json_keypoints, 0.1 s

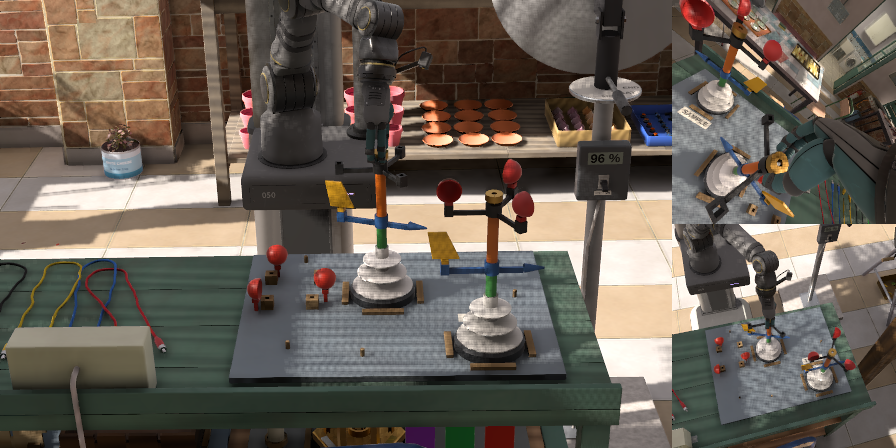R 529 194 1153, -17 4 -98, 96 -20 -18, 32, tips 13 16 105, 18 61 105, 3 61 105. Base. Camera 2282 200 1891, -89 -4 -45, -3 100 -3
{"arm": {"points": [549.7, 189.8, 1270.8, 503.8, 199.3, 1157.2, 554.4, 188.9, 1148.0], "thumb": [13.1, 16.3, 104.5], "index": [18.1, 61.2, 105.2], "middle": [2.8, 61.4, 105.1]}, "base": [0.0, 0.0, 0.000]}

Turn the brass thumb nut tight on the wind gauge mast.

{"arm": {"points": [540.6, 197.9, 1271.3, 501.9, 187.4, 1155.1, 553.0, 201.5, 1149.1], "thumb": [13.2, 16.0, 104.6], "index": [18.1, 61.8, 105.2], "middle": [3.8, 62.4, 105.1]}, "base": [0.0, 0.0, 0.001]}
